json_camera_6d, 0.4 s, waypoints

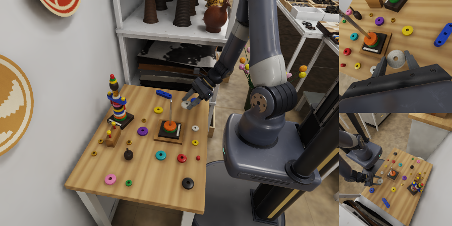R 84 -47 935, -68 66 31, -32 -65 69, 51. Base. Camera 677, 2 -73 -68
{"arm": {"position": [0.084, -0.047, 0.935], "rotation": [-0.654, -0.371, -0.659, -0.322, -0.652, 0.686], "gripper": 0.051}, "base": [0.000, 0.000, 0.000]}

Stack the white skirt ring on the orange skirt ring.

{"arm": {"position": [0.045, -0.097, 0.801], "rotation": [-0.651, -0.373, -0.661, -0.324, -0.651, 0.687], "gripper": 0.042}, "base": [0.000, 0.000, 0.000]}
